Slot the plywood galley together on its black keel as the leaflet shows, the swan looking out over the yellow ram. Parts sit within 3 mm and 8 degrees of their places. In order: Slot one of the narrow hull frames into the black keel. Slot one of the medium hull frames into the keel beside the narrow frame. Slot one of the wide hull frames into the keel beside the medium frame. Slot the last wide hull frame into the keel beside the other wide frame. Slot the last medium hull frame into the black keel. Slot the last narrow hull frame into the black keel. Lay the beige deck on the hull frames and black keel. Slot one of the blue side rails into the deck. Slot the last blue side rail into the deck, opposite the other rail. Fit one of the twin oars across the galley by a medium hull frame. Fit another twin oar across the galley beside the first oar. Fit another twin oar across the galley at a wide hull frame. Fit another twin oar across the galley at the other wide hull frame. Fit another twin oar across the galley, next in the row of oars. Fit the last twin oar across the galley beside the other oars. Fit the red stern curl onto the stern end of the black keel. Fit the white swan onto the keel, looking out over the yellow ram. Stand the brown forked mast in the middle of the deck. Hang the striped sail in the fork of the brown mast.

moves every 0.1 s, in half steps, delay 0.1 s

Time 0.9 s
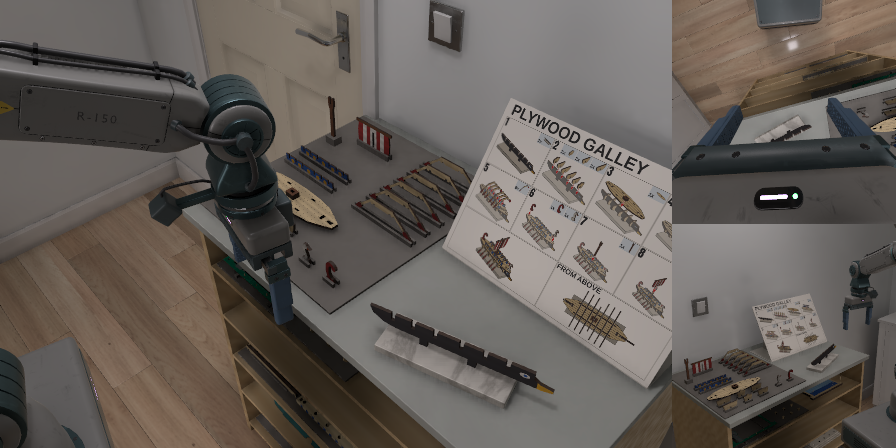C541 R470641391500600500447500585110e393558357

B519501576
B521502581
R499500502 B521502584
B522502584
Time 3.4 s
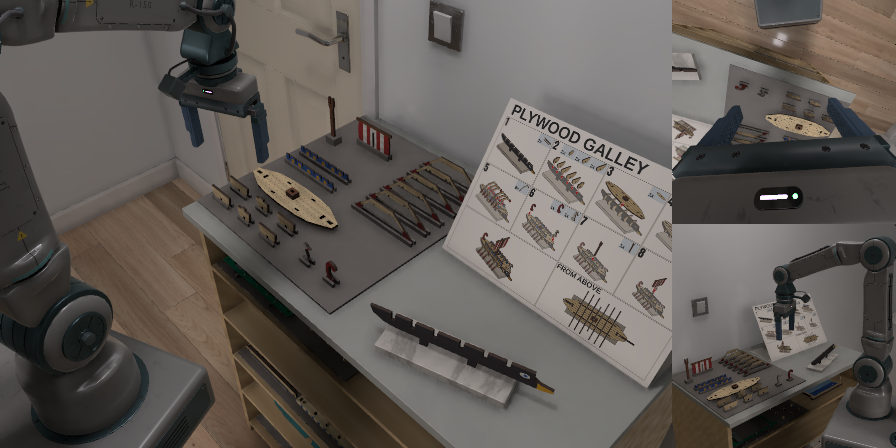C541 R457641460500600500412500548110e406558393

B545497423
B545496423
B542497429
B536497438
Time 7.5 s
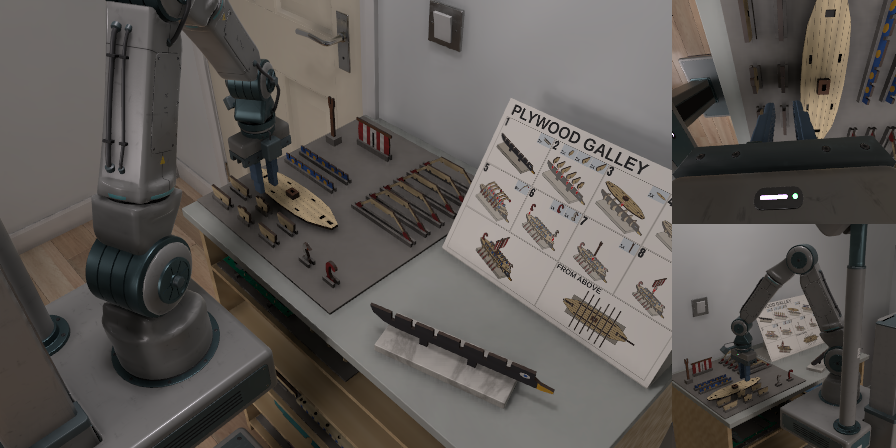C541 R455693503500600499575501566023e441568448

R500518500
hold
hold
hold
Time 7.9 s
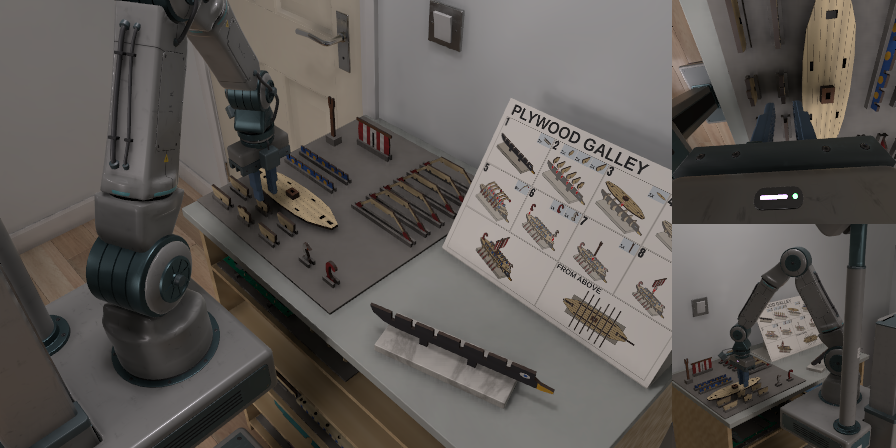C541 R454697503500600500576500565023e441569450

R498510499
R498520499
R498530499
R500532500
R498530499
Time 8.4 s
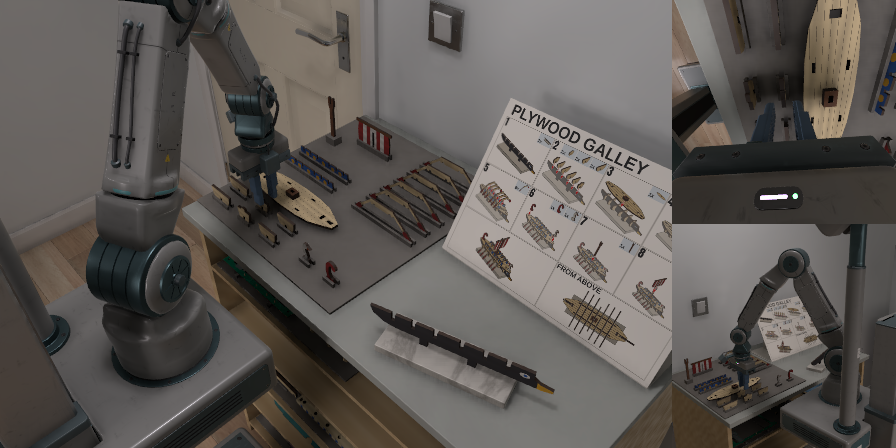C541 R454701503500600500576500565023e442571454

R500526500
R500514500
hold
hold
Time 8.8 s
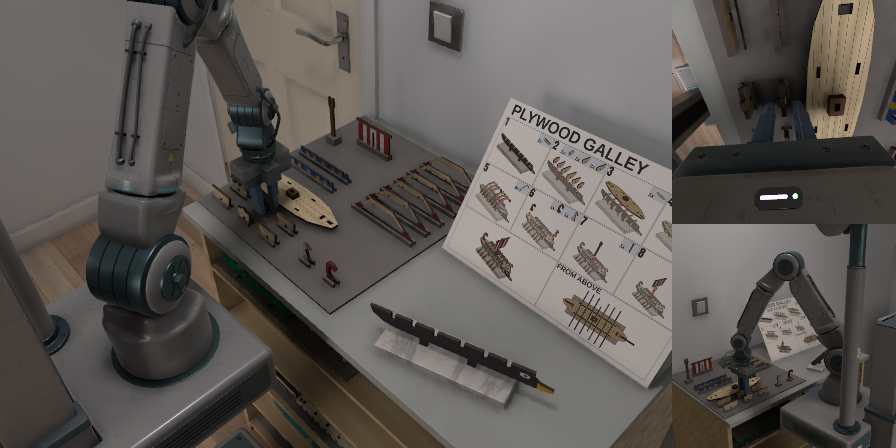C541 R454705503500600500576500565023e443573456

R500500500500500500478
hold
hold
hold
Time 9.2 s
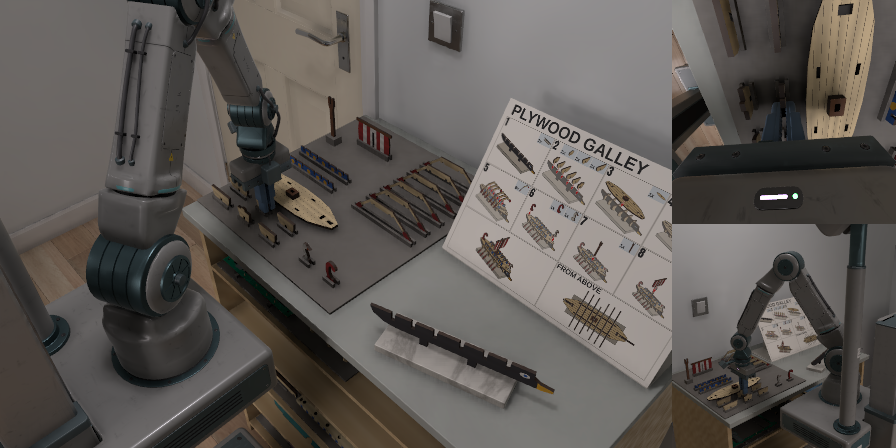C541 R454705503500600500576500565005e443573456

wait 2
R500490500
R500480500
R500470500
R502466496
R507454488500504500500
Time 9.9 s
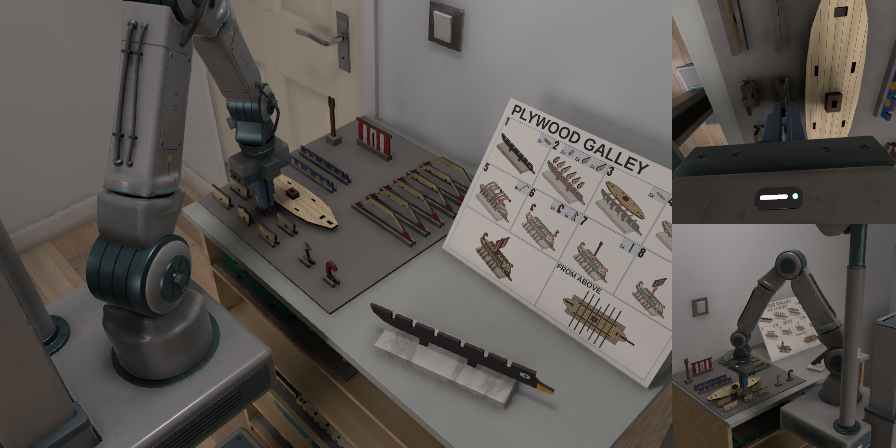C541 R454701503500600500576500565005e442570452

R518446473500512500500
R534446449500524500500
R548456427500534500500
R558472414500538500500
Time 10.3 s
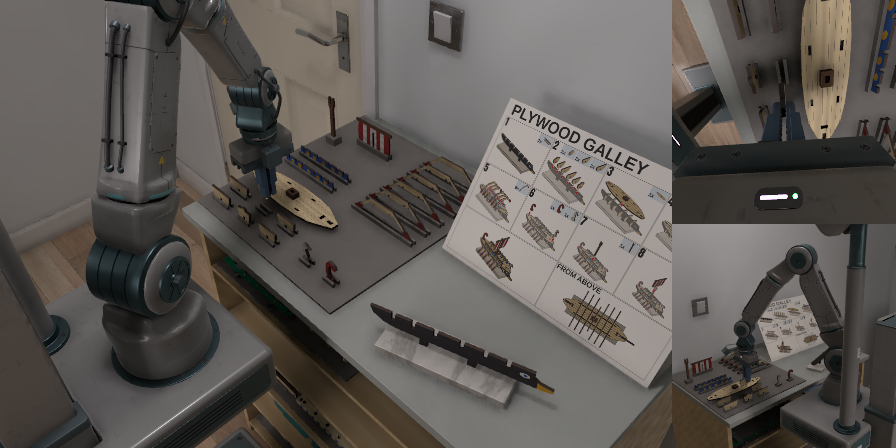C541 R459691496500600500583500556005e439564440

R560482410498540499500
R561488411498540499500
R560490410498540499500
R560492410500540500500
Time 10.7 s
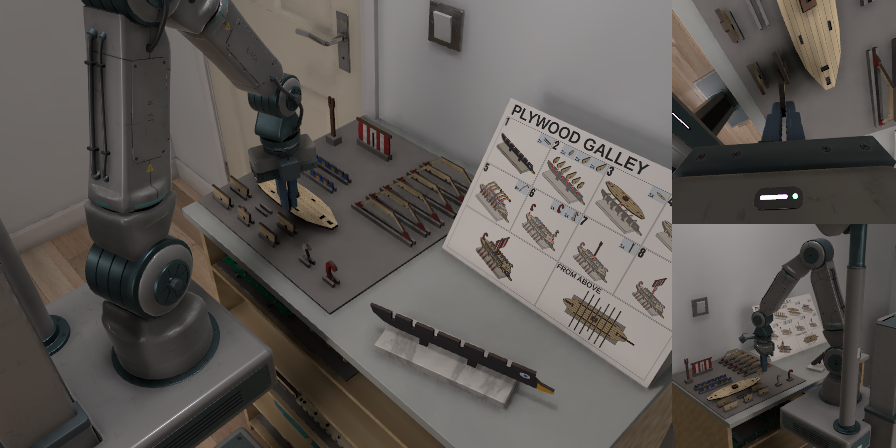C541 R471687478500600500595500530005e438561429

R560492408500540500500
R562492409500538500500
R561492411498538499500
R560492410498540499500
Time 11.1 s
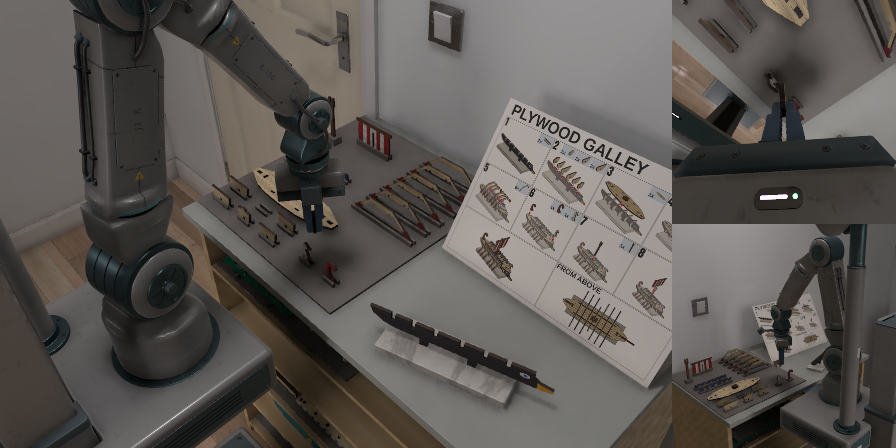C541 R484685459500600501600500503005e439560422

R560492410498540499500
R560490408500540500500
R560492408498538499500
R562494409498538499500
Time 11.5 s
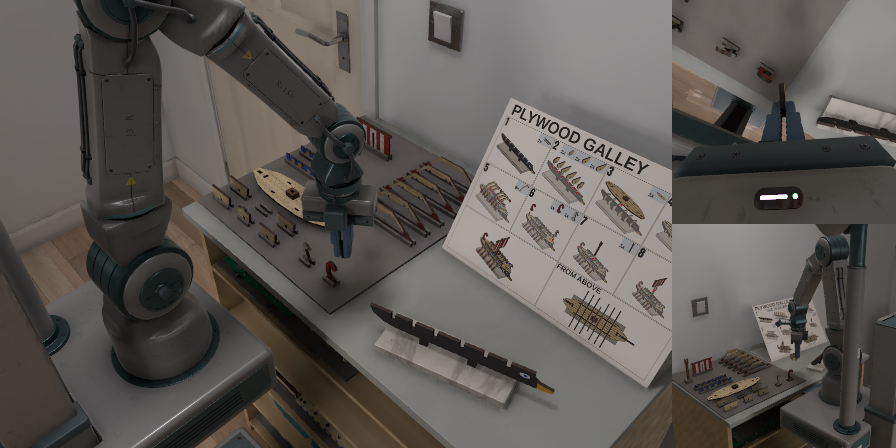C541 R496683440500600501596501474005e441560418

R561500413498538499500
R554510418500534500500
R545522430500526500500
R529528456498514499500
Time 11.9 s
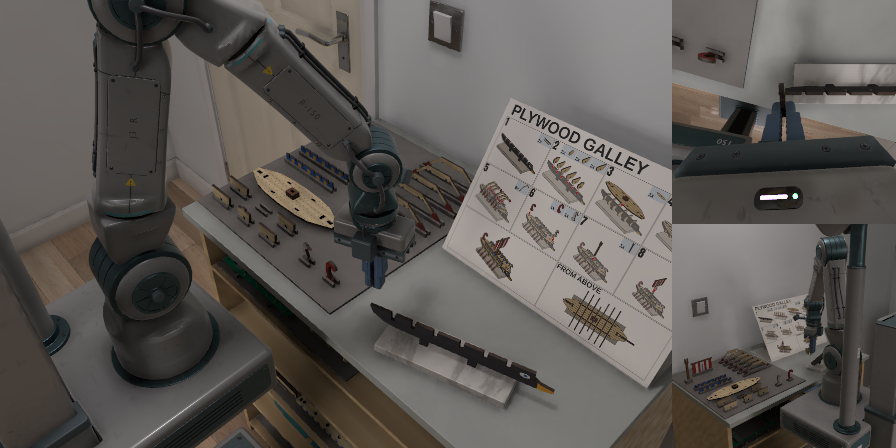C541 R508684423500600501587501450005e449562419

R514530482
R503518497
hold
R500500500
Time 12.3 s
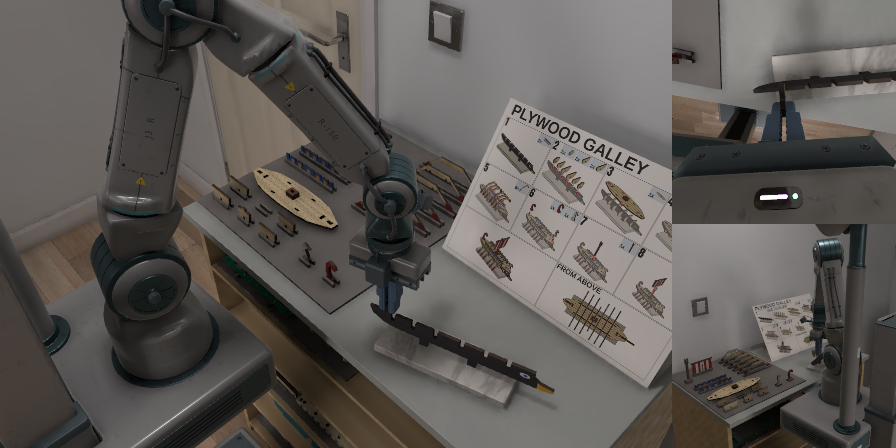C541 R511689419500600500585500447005e453563420

hold
hold
R500504500
R499508502
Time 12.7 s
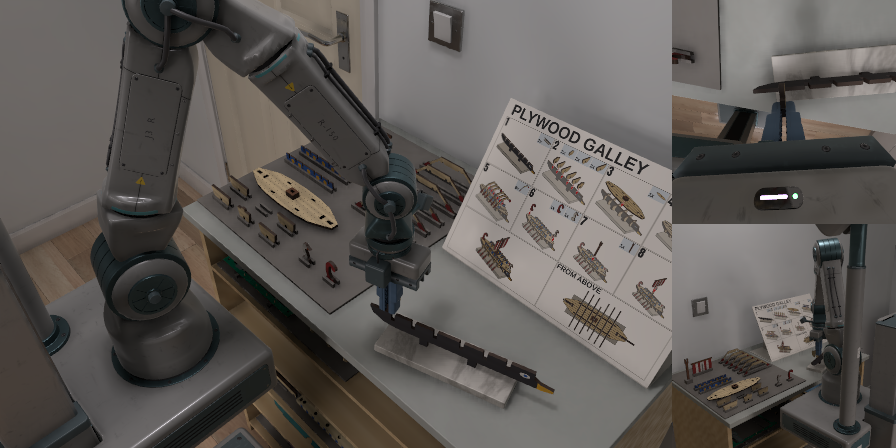C541 R511689419500600500585500447005e454564421

R499512502502500501500
R499512502
R498510499
R500510500
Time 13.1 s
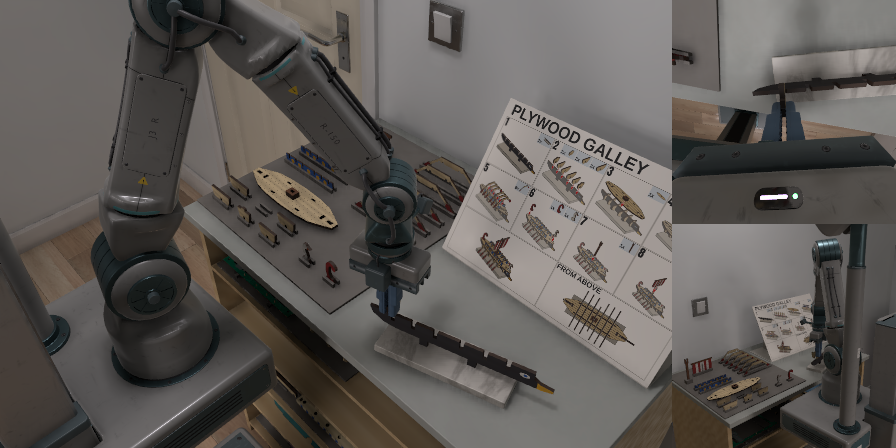C541 R511691419500600501585501447005e456564421

R500512500
R500512500
R500510500
R500510500
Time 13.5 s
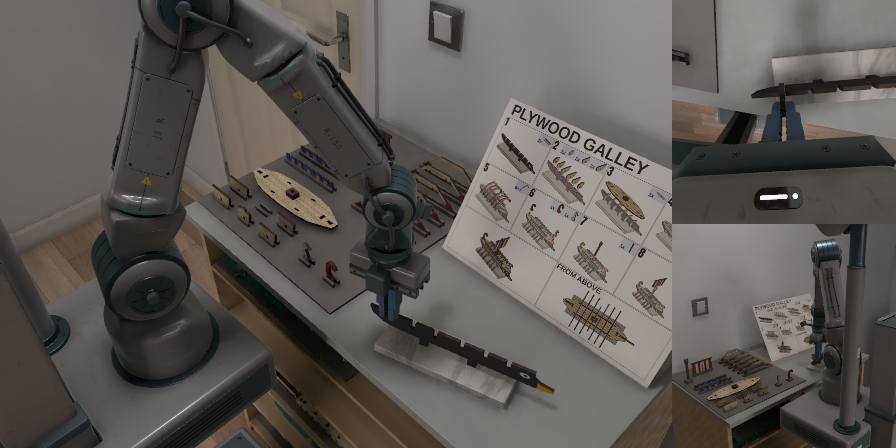C541 R511694419500600500585501447005e458565422

R500512500
R500512500e510504496
R500510500
R500510500
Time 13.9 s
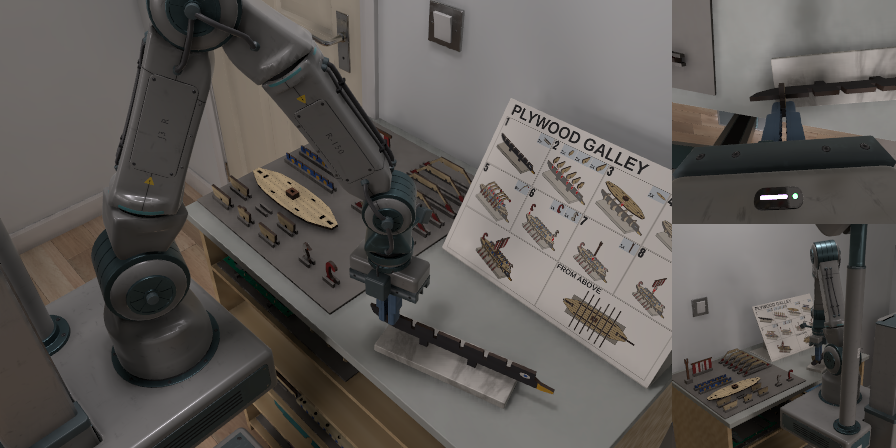C541 R511696419500600500585501447005e460566422

R500512500
R500512500
R500510500
R500510500
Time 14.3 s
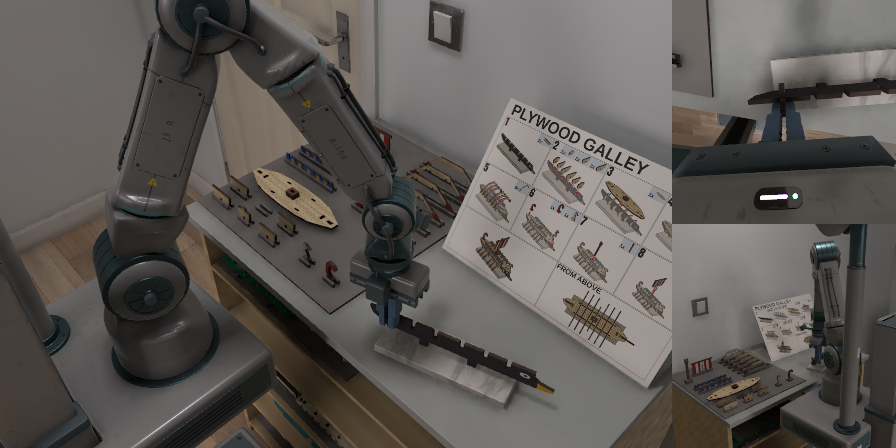C541 R511698419500600501585501447005e462567422

hold
hold
hold
R500500500500500500510
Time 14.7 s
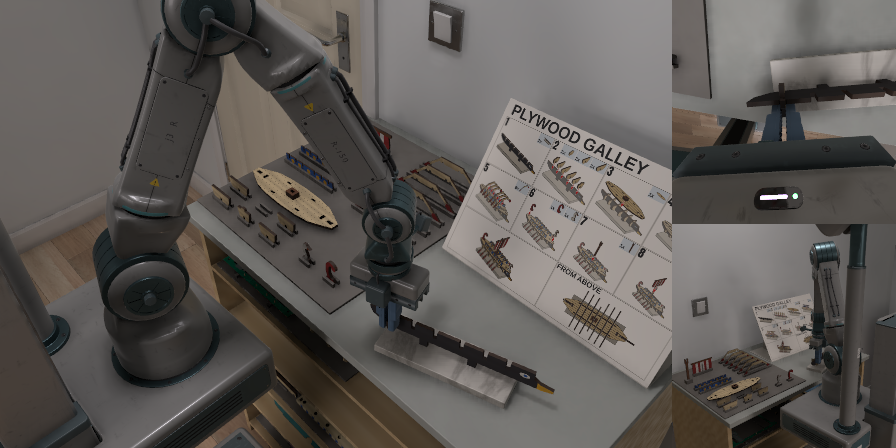C541 R511699419500600501585501447005e462567422

R500500500500500500509
hold
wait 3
R500490500
R500478500
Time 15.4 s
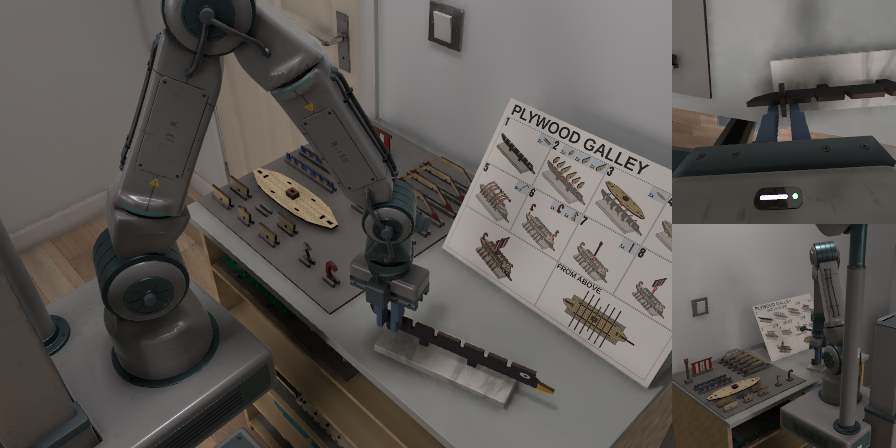C541 R511699419500600501585501447014e462567422

R500470500
R497468503500498500508
R485464515500492500500
R469464528500486500500
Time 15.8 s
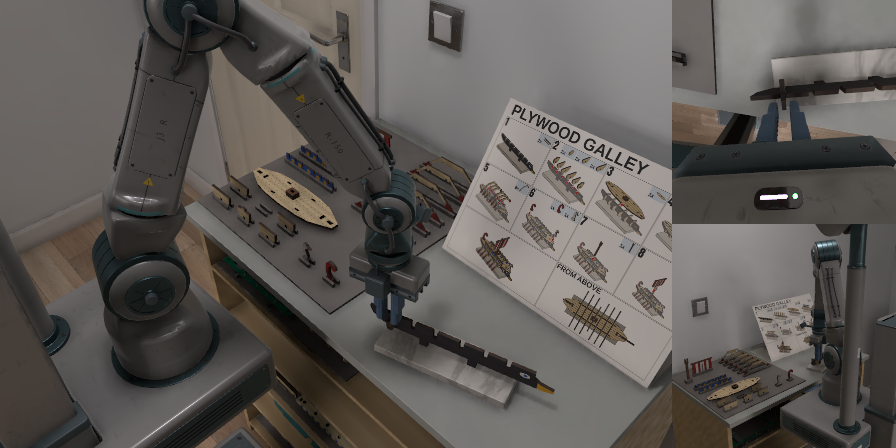C541 R510693420500600501585501448022e455564421

R452476543500476500500
R443490552500466500500
R440500560500462500500
R441502562500462500500
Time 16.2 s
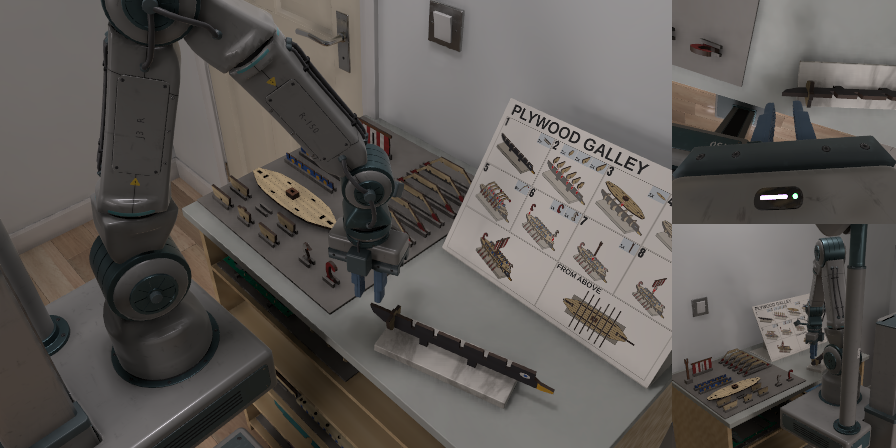C541 R500689429500600501594500465022e445561419

R446504566499462502500
R452504569499462502500
R455504572500462500500
R456504573502462501500
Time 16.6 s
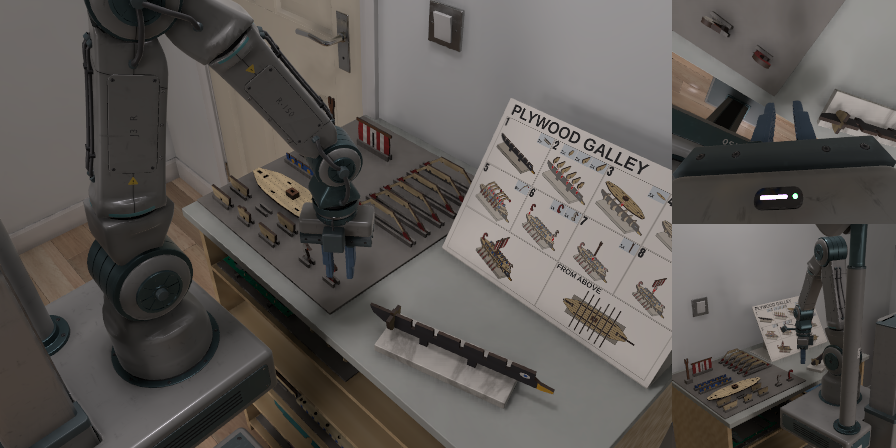C541 R489690442500600500600500492022e441560421

R458504574502460501500
R462504575500462500500
R464504576500462500500
R464504576500462500500
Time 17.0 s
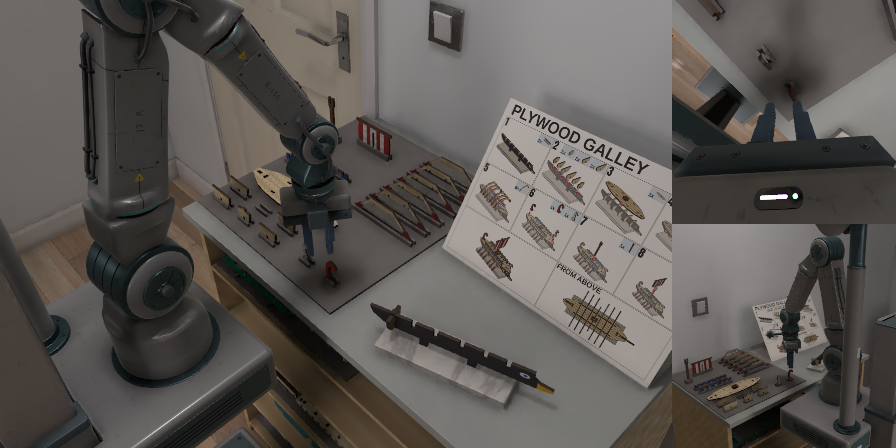C541 R481691458500600500598500520022e440561425

R466504577502462501500
R466506577502462501500
R466508577500462500500
R466514577500462500500
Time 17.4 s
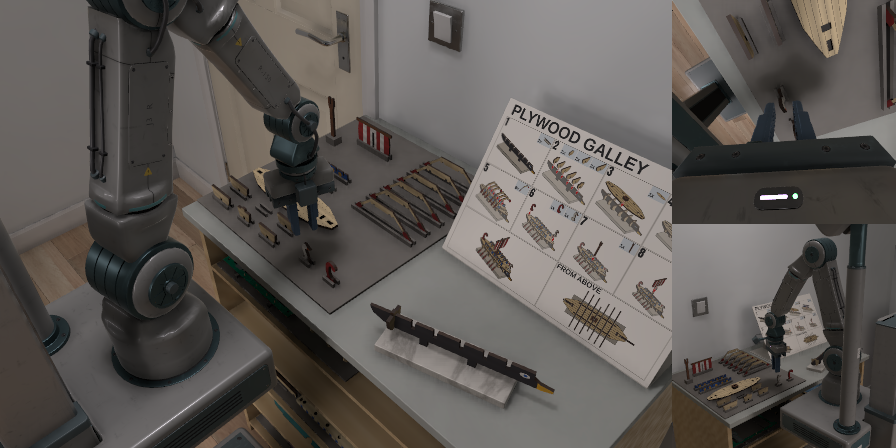C541 R474692473500600500589500546022e441563433

R468522571500466500500
R474530561502472501500
R484534539502484501500
R493530517
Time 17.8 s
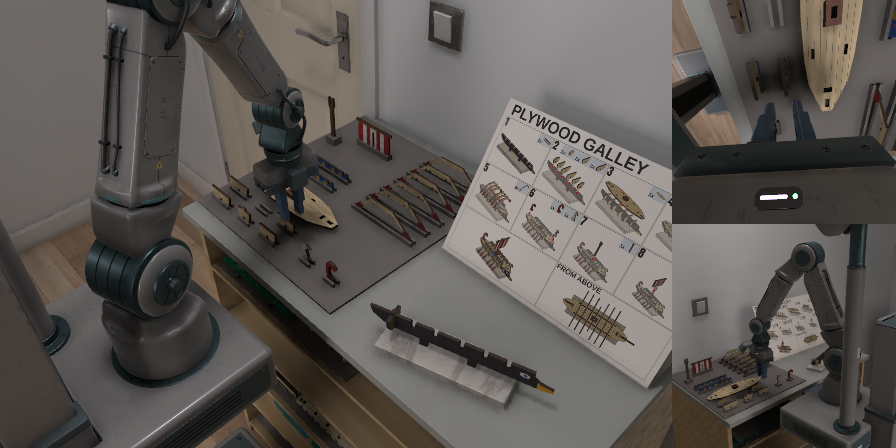C541 R468697487500600500576500564022e444567443

R498518504500498500500
hold
hold
hold
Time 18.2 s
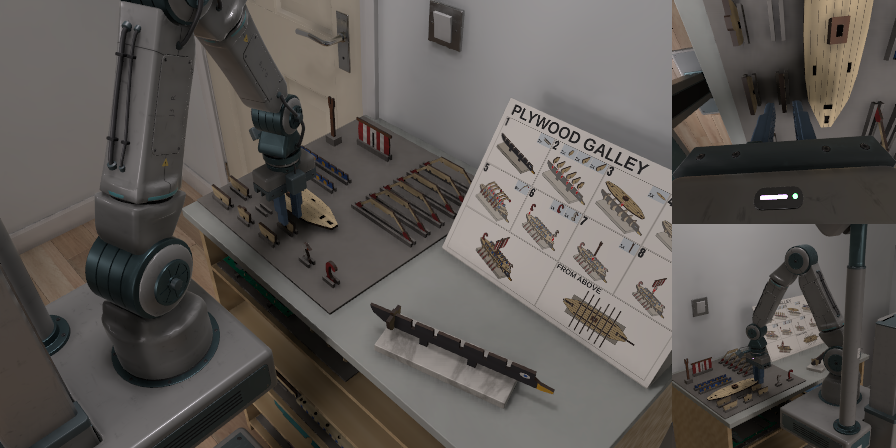C541 R467700488500600500576500565022e445568445

hold
R500510500
R500520500500502500500
R500528500
R500526500
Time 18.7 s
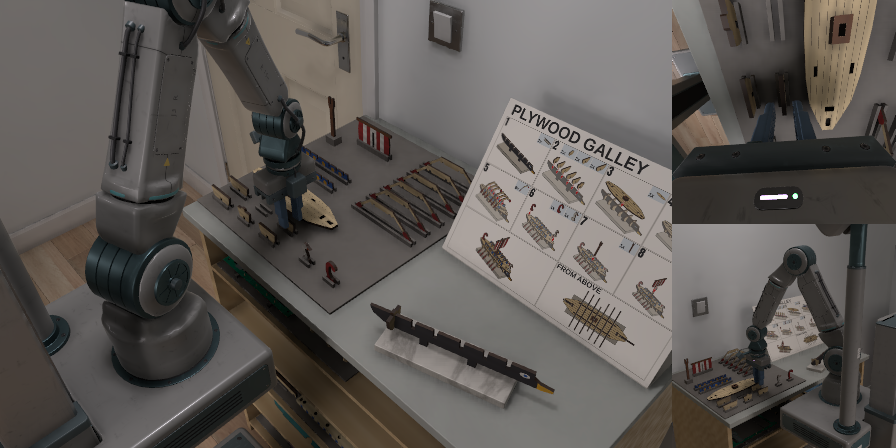C541 R467703488500600500576500565022e446569448

R501516498
hold
R500500500502500501500
R500498500502500501478
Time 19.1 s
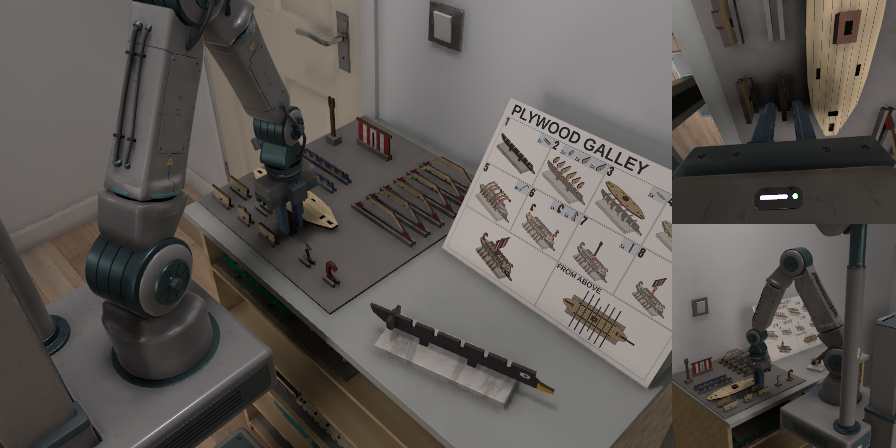C541 R467706488500600500576500565022e447570449

hold
hold
hold
hold
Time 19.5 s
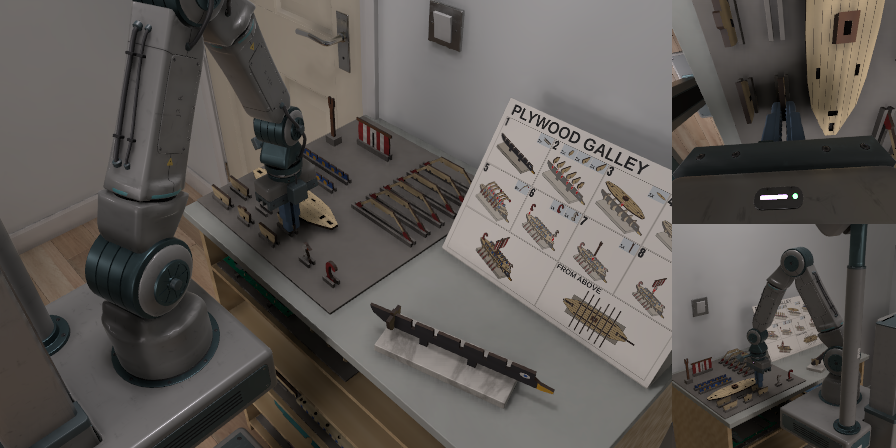C541 R467705488500600500576500565005e448570449

hold
R498490499
R500480500
R500472500
R503468497
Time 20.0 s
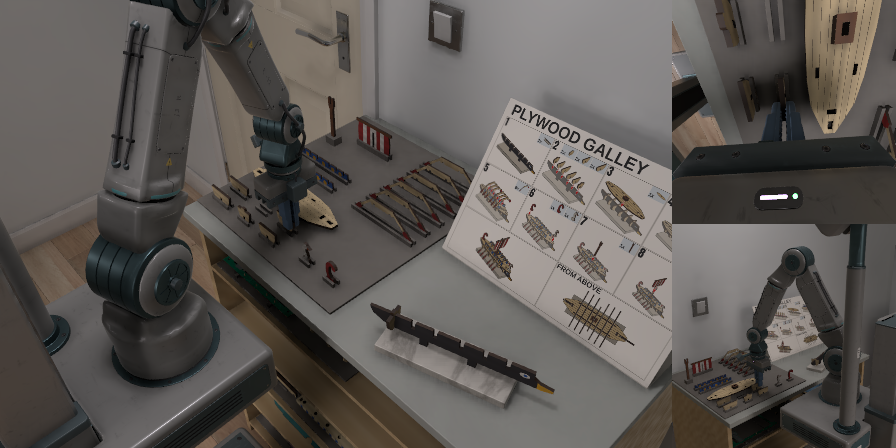C541 R467703488500600500576500565005e446568446

R515462485500506500500
R531460467500514500500
R547466450500524500500
R558474440497534501500
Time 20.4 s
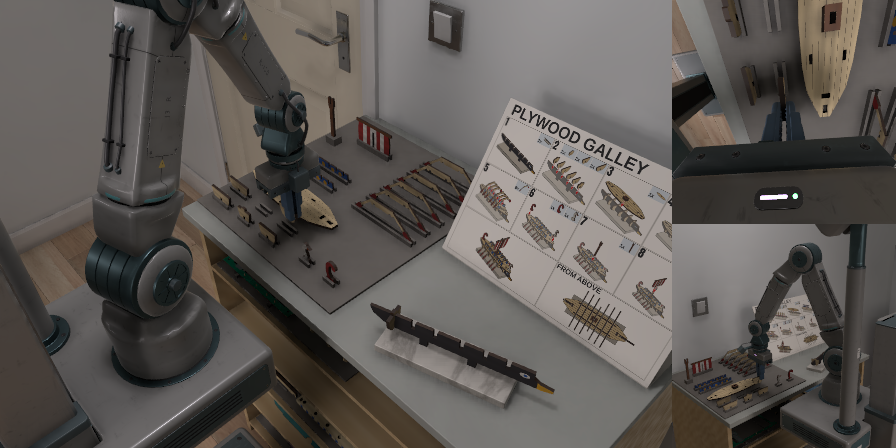C541 R471695484500600501580500560005e444565438

R563480433497538501500
R565484432500540500500
R564488431500540500500
R562488430500538500500
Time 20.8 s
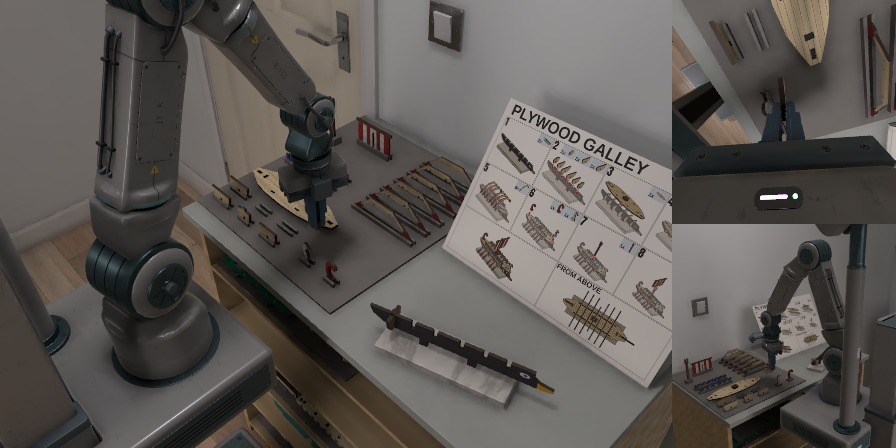C541 R484691470499600501593501536005e445563431

R560488430498538499500
R557488426498538499500
R553488425500538500500
R550488421500538500500
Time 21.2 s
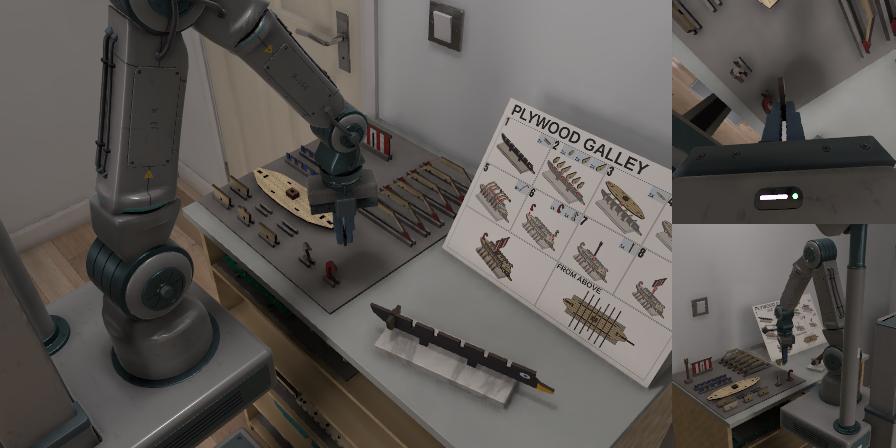C541 R496689455499600500600501509005e447563427

R549488421500540500500
R545488419498540499500
R543488418498538499500e513500475
R541488418500538500500
